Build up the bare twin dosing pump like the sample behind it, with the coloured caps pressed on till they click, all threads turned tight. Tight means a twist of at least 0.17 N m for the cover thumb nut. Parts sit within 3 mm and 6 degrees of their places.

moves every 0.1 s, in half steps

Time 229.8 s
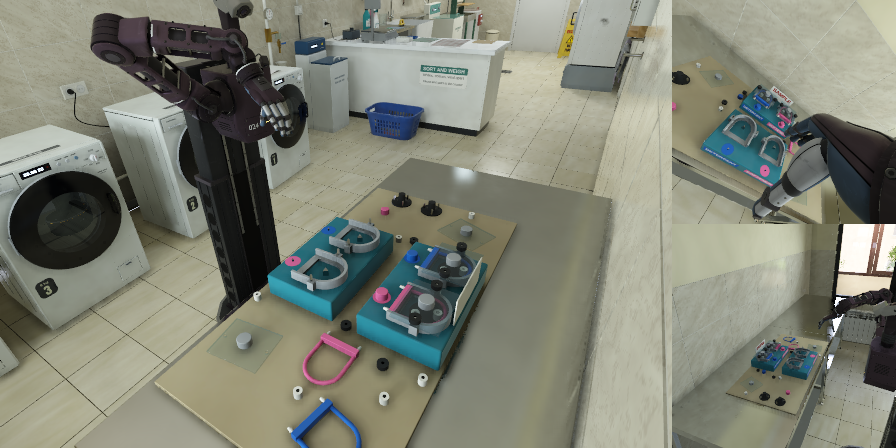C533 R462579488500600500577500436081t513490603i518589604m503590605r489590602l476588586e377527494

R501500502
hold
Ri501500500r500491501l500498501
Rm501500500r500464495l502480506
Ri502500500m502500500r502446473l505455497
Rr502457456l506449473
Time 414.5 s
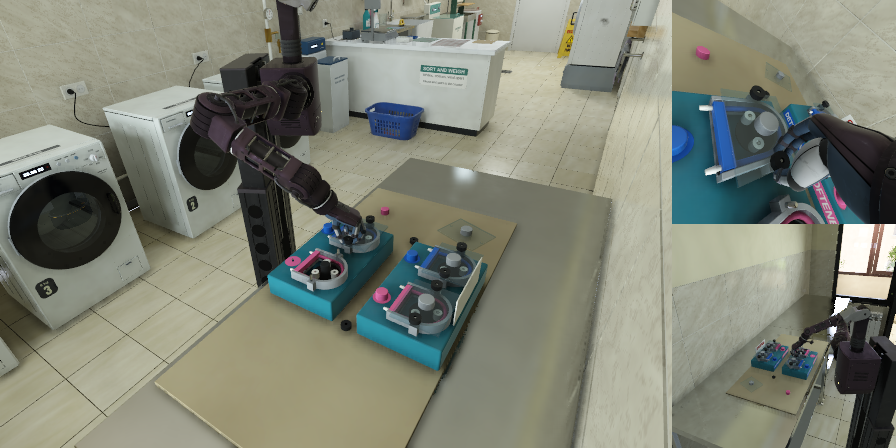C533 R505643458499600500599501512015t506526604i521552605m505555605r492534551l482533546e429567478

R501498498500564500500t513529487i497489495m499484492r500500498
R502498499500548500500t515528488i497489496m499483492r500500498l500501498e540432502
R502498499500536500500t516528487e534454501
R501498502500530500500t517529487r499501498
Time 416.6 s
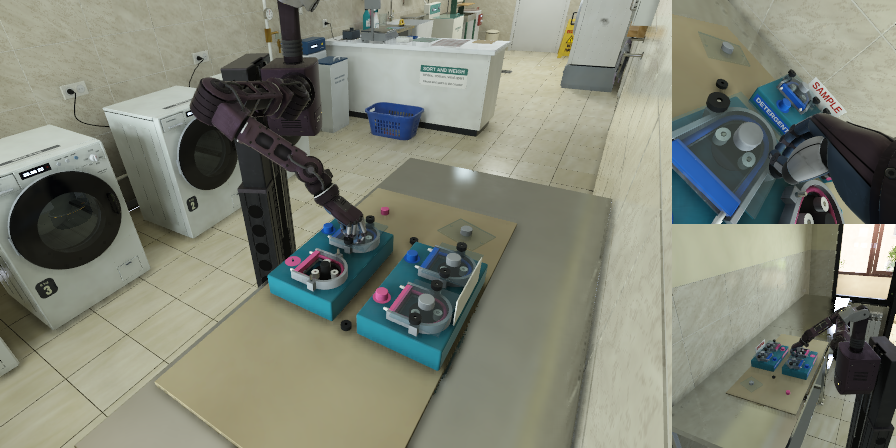C533 R506642459500600500591500459011t523534600i520558605m506558605r492535552l483533548e431560479

Rt487474504r500500502
Rt490489501i500501500m500500501l500500501
R503500503500500500500t497501500m500499500r500500502
Rt501506500
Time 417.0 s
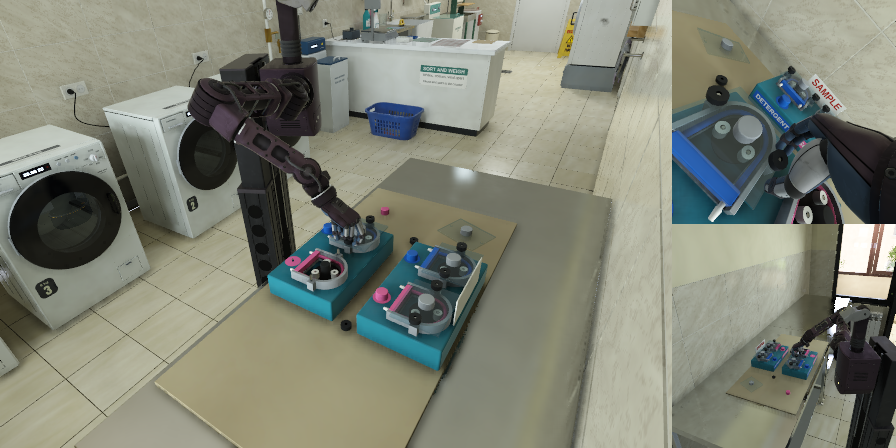C533 R505643458499600500591501458036t510512605i520560605m506561605r492535554l482533550e430560479

Rt502506500
Rr500499501
R504488507500498500500t501500500i500502500m500502500
R513450524500494500500
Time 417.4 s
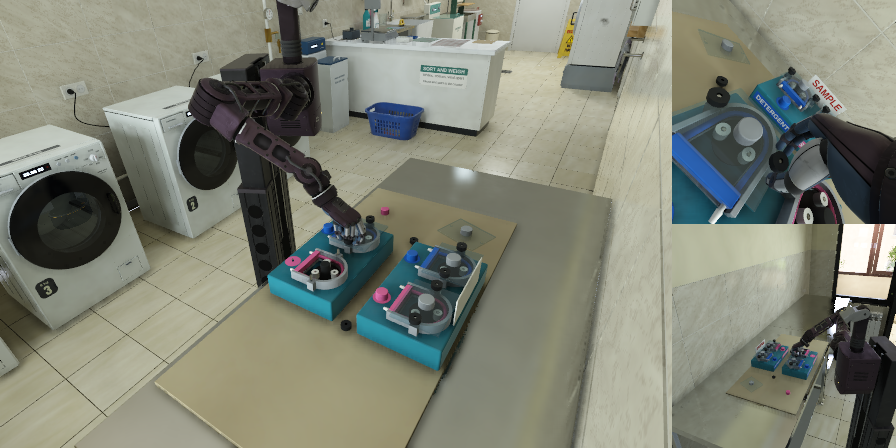C533 R505642458500600500591501459030t512517605i520560605m506560605r492534555l482533550e430559479

R527420545500488500500
R545428575500482500500
R558454592500480500500
R559478590500480500500
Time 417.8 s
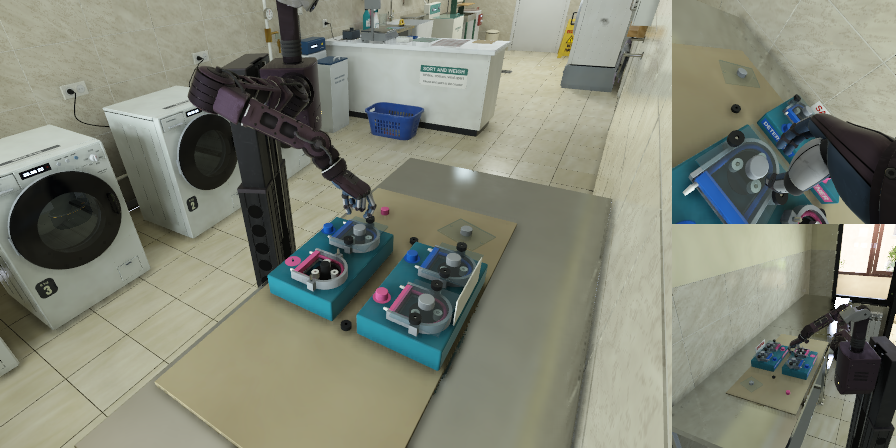C533 R513629471499600500595501469033t513517605i520562605m506562605r492534555l482533550e432554480

R549494574500482500500
R532512549502488499500
R516524527502492499500
R505524511
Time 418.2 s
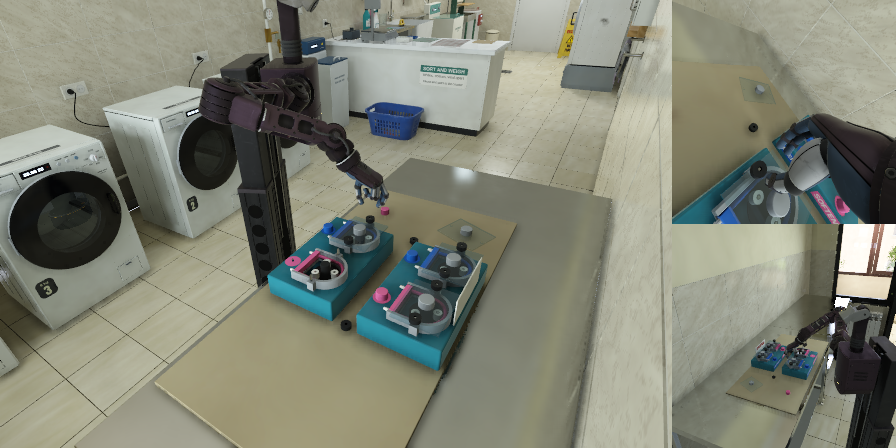C533 R520630482499600500597501478033t513517605i520562605m506562605r492534555l482533550e437559476

R501518504
hold
hold
hold
R503500503
